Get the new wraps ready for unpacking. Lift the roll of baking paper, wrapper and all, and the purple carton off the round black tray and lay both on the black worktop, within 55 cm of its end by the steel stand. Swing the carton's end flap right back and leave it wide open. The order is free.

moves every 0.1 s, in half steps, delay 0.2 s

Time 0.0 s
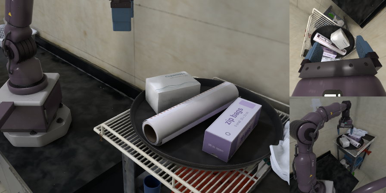C532 R488548411500600500501500600094e423512447

hold
R505504497501508502500
R510510490502524503497
R519516482505542507500
R527522476507560510500
R534528472508574511500
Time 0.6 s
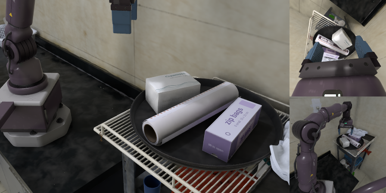C532 R490549409498600501513499599091e425513446

R537532469510584510496
R538534466510588510500
R539536465512588511500
R542538466515588507500
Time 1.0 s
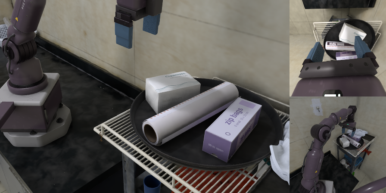C532 R497555403493599511565496576087e437520439

R545540466516588506496
R545540466517588503500
R545540466517588500500
R545540466520588498500
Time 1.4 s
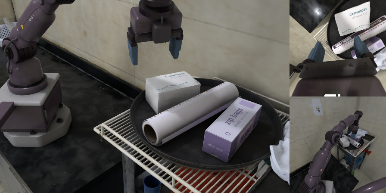C532 R506564395499597525598496519083e448532429

R546542465521588495497
R544540465518582495500
R539536468517574496500
R532528475514558495500
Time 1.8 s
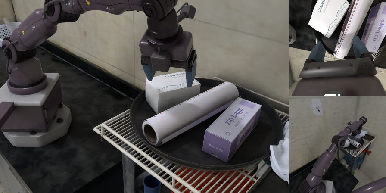C532 R516573388521592533589496454080e451541422

R523522481509542496500
R514512488504524499500
hold
hold
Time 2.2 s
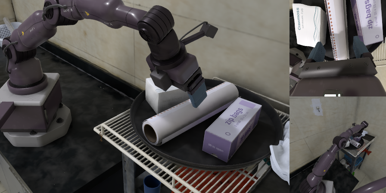C532 R522579383536588530564500423080e450543420

hold
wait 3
R498518501499500498500
R498536501
R498548501502500499500
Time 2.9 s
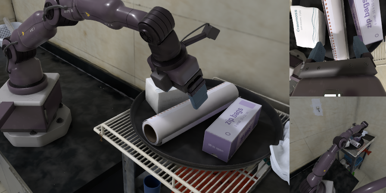C532 R523579383536588530563500422080e451543420

R500552500
R499548498
R500540500
R500534500
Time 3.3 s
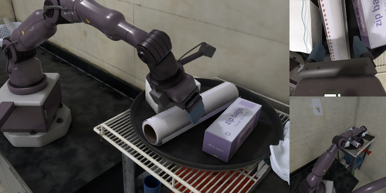C532 R522590383537588530563500422080e451542421

R500528500500500500493
R497516502
R496506505500500500493
R496500505500500500493
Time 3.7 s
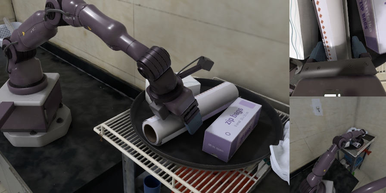C532 R522596383537588530563500422073e451543420

hold
hold
R502500499498500501493
hold
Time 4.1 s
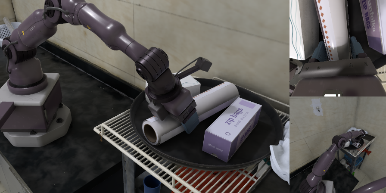C532 R522597384537588530563500422066e451542421

R500500500500500500493
hold
R499500498500500500493
hold
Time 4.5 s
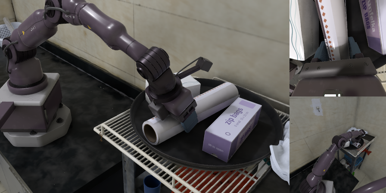C532 R522597384537588530563500422056e451542421

hold
R500500500500500500504
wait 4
R500484500
R502466499
R502444499
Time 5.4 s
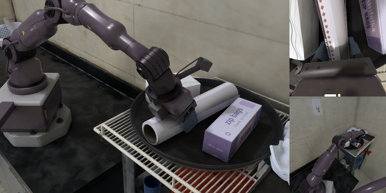C532 R522596383537588530563500422056e451542421

R502432499
R499428498
R498434501
R498448501
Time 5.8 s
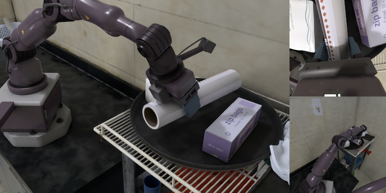C532 R522586383536588529563500422056e450541421

R498464501
hold
R501494502
hold
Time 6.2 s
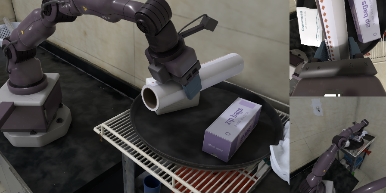C532 R521574383536588529563500422056e450541420

hold
hold
R489500520502492499500
R478500542502482499500
R463498570499470498500
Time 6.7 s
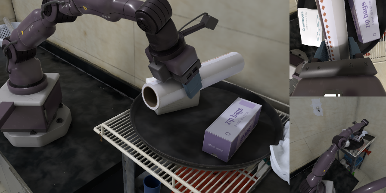C532 R522574383537588530563500422056e450541420

R451500590500462500500
R442498606500454500500
R438500611500450500500
R436500615501448502500
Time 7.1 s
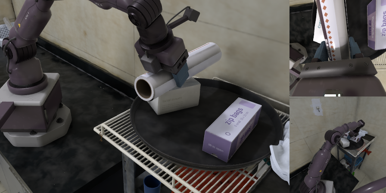C532 R514574397531588536577499437056e443528430

R436504615501448502500
R437514612501450502500
R438528611501450502500
R444546605501452502500
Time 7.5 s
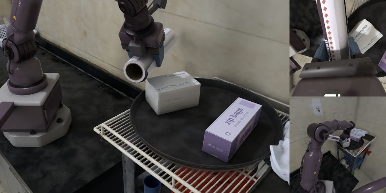C532 R501575422515588544595499470056e432516442

R448562597500456500500
R452576589500460500500
R458586583501464502500
R460592579501466502500
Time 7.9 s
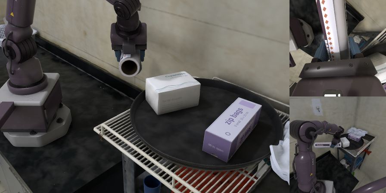C532 R488585445499588547600499505056e425512449

R461594576500466500500
R462592575500464500500
R462592575500466500500
R459592575500466500500
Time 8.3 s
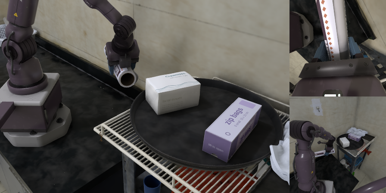C532 R479605463486589544595499532056e429513452

R461592573503466500500
R462592575503466500500
R464592571500468500500
R472594551500478500500
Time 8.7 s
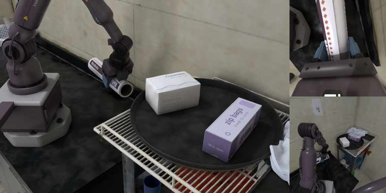C532 R470625479474588539583499556056e442520455

R486592529500488500500
R495574513500494500500
R500554503
R502538499
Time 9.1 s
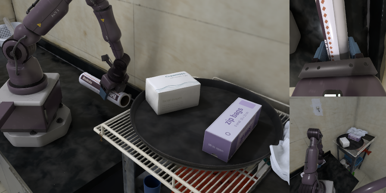C532 R464646491468588534572500570056e457533459

R502528499
R500514500
hold
hold
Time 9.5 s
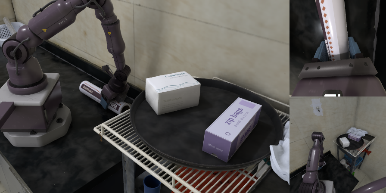C532 R464656491467588534571500570056e463541459

R500502500500500500528
hold
hold
hold
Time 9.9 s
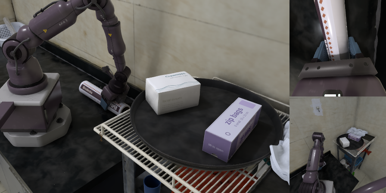C532 R464656491467588534571500570068e464542459

hold
hold
hold
hold
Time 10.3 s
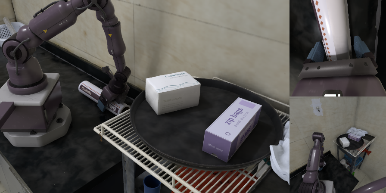C532 R464656492467588534571500570084e464542459

R502476499
R502450499
R500422497500502500500
R501400492500504500500
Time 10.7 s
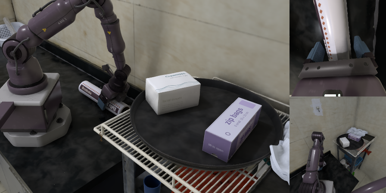C532 R464653491467588534571499570084e463540459

R509390472500514500500
R516390450501528502503
R522396431501538502500
R528402417501544502500
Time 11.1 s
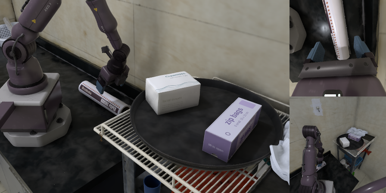C532 R466631487471589536577499564084e448524458

R530406413503546500500
R530408411503548500503
R530408411504548502500
R531408412504548502500
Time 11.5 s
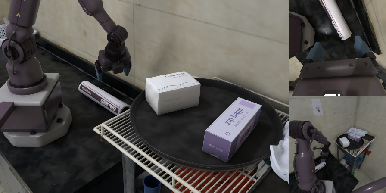C532 R471612472482588544592499540087e430513454

R535408410503548500500
R537412406503550500503
R543422401509552499500
R554434396514554495500
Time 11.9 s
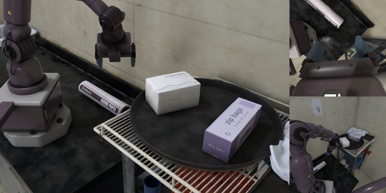C532 R479590450501587550600498501093e419510452

R567452393520556491500
R575468391527558486500
R582484390533558484500
R584494390533560482500
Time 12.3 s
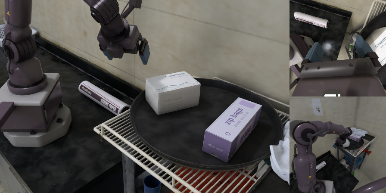C532 R489577431523581554594497466093e422511447

R587500391534562479500
R588500388536562478500
R588500385537560479500
R586500386535558480500
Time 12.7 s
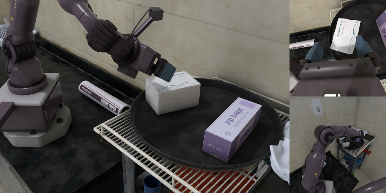C532 R509575405561559553565501424093e432519434

R583504388529552482500
R578508392524542486500
R569512406515528490500
R557516421508514494500
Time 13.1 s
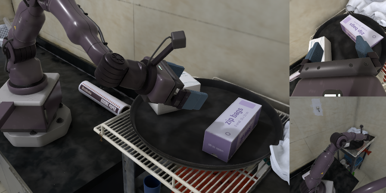C532 R527575381585538536533515407093e440532421

R544516438503506498500
R531514454
R519508475
R508506490
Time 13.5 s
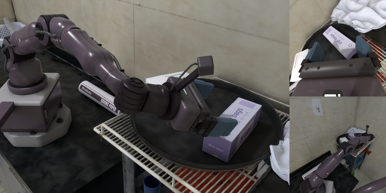C532 R539577365589533530525519405093e447551409

R502502496
hold
hold
hold
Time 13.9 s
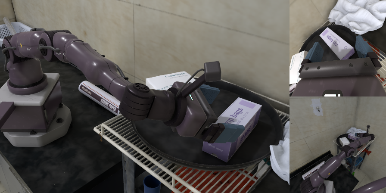C532 R540578363589533530525519405093e449560406

hold
R514508502499506506500
R525516504496510512500
R522522504496508512500
R514524502499506508500
R506522501
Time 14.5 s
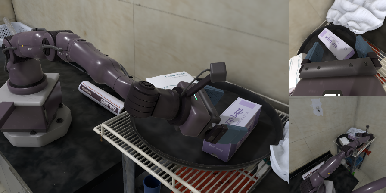C532 R543580363589537526520519404093e450561408

R501520504500500503500
R495512513499494506500
R491506526499488508500
R483500531498480511500
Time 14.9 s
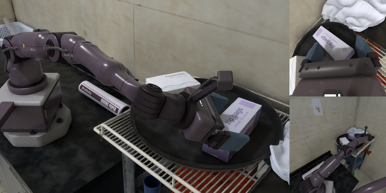C532 R545585364588541523517519403093e452561409

R478500532498476511494
R473502528497472507500
R470502523498470501492
R472502519500474500500
